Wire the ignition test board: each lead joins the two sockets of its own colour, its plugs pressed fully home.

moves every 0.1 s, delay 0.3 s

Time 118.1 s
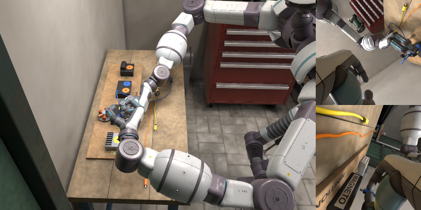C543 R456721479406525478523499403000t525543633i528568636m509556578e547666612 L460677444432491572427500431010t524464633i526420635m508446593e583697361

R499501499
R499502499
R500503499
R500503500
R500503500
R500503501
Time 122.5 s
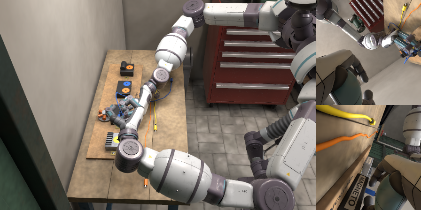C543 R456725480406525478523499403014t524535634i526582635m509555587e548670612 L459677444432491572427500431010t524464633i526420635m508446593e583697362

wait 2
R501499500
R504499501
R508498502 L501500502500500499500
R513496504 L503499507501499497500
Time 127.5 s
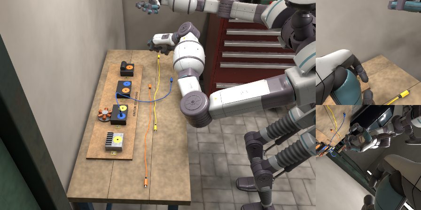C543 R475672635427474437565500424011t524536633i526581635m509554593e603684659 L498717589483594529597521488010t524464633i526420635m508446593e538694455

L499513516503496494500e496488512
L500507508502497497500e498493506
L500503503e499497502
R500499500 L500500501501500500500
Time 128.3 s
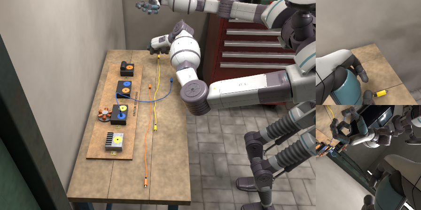C543 R475671635427474437565500424011t524536633i526581635m509554593e603684659 L499727604497593536600503501010t524464633i526420635m508446593e539693470

L500516514500502500500e494479509
L500521516500502500500e498487513
L500519513e502497511
L500517508500501500500
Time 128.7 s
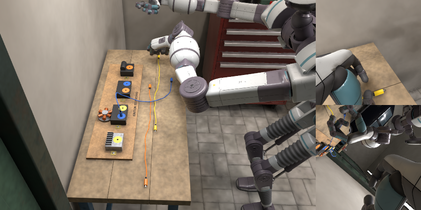C543 R475671634427475437565500424011t524536633i526581635m509554593e603684659 L499731606497593536600504500010t524464633i526420635m508446593e537689471

L500512504
L500510501
L501506500
L500504500
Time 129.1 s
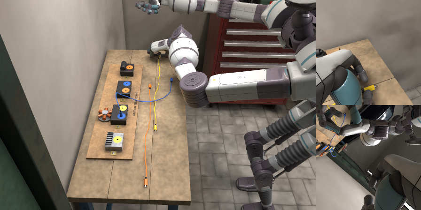C543 R475671635427474437565500424011t524536633i526581635m509554593e603684659 L499739611497593536600503498010t524464633i526420635m508446593e538687476

L500504501
hold
Lt499501502
Lt499502502
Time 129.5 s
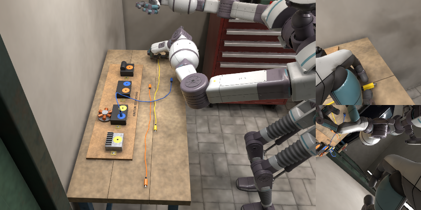C543 R475671634427474437565500424011t524536633i526581635m509554593e603684659 L499740611498593536600503498009t525463632i526420635m508446593e538688476

Lt500500502i500502500
Lt500497501i500505500
hold
Lt500497501i501505500
Li501505500
Lt499498501i500505500
Lt499497501i500505500
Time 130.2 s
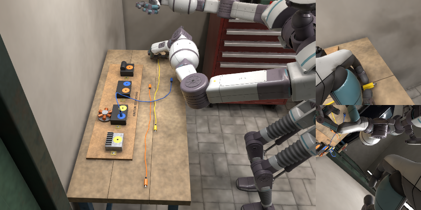C543 R475671634427474437565500424011t524536633i526581635m509554593e603684659 L499740611498593536600503498005t525461633i526424635m508446593e539688476

Lt499497500i500505500
Lt500496500i501505500
Lt500497499i501503498
Lm500500498
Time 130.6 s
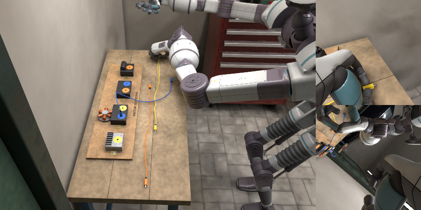C543 R475671634427474437565500424011t524536633i526581635m509554593e603684659 L499740611498593536600503498001t525459633i527430636m509446593e539688476

Lm500500497
Lt499496499i500503498
hold
hold
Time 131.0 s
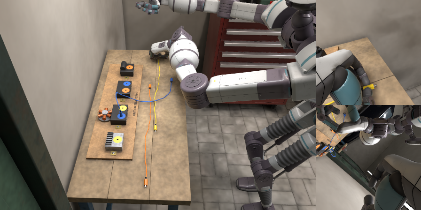C543 R475671634427474437565500424011t524536633i526581635m509554593e603684659 L499740611498593536600503498000t525458633i528432635m509445592e539688476

L499502500m500500499
L499499499
L499495500t500497499m500500499
L499489500m500500499
L500483500498501501500t501496499i501504499m500500498e495487501
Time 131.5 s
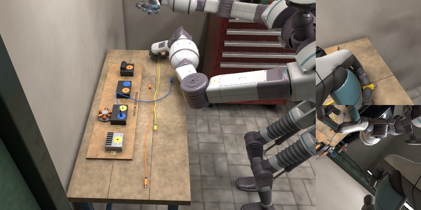C543 R475671635427474437565500424011t524536633i526581635m509554593e603684659 L499740611498593536600503498000t524458633i527432635m509445589e539688476

L501479500496503503500t501495498m500500496e494482502
L501476501494505506500i501505498m500500496e494479504
R500500500 L500475500492507508500m500500496e494475504
R499501496500499500500 L499477493490508509500m500500496e493473499
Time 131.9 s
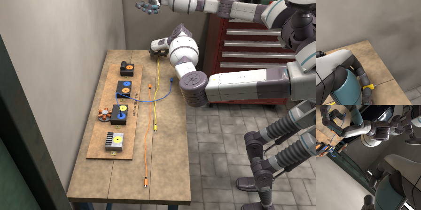C543 R475672634427475437565500424011t524536633i526581635m509554593e603684659 L499735611497594534600505497000t524458633i528432635m509445588e537686476

R497501490 L497479484489509510500m500500496
R495502480500498500500 L493484473488509510500m500500497
R494503472500497500500 L491487465488509510500m500499497
R492503465500496500500 L489490459488510511500e493493464
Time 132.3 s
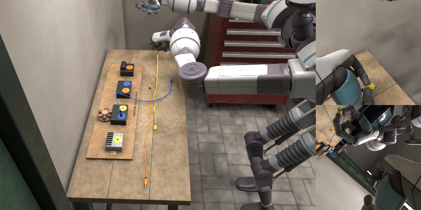C543 R475672634427474436566500425011t524536633i526581635m509554593e602684658 L498724609488597523597516485000t525457633i528432636m509445582e535675477

R491504461500496500500 L489491456489510511500e494496460
R491504459500495500500 L489492454489509510500t501494498i501506498e494487459
R491504460500495500500 L489491455488509510500t501493497i501507497e495479460
R491504460500495500500 L489492455488510510500t501492497i501507496e497477460
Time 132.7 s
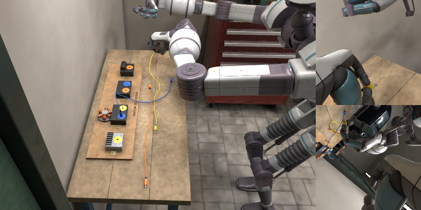C543 R472673620431474433569500428011t524536633i526581635m509554593e599686656 L494719593473596508590528467000t525457633i528432636m509444579e531668465

R491504459500496500500 L489492455488510510500t501493497i501506496e499477459
R491504459500496500500 L489492454488509510500t500494497i501505497e501478459
R491504459501495500500 L489493454488509510500t500495498i501504498e503478460
R491504459501495500500 L489493455489509510500e505478458
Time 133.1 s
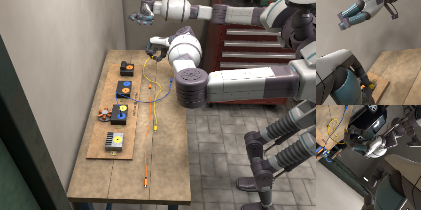C543 R468675602436474428575500433011t524536633i526581635m509554593e593690651 L488715572458591497579535449000t525457633i527433636m509444578e529661447

R491504459500495500500 L489492455489509511500e507479458
R491505460500496499500 L489492454488509511500i501505497e509480457
R490504460500496499500 L489493454488509510500e511479458
R491504459500495500500 L489493454488509510500e513480459
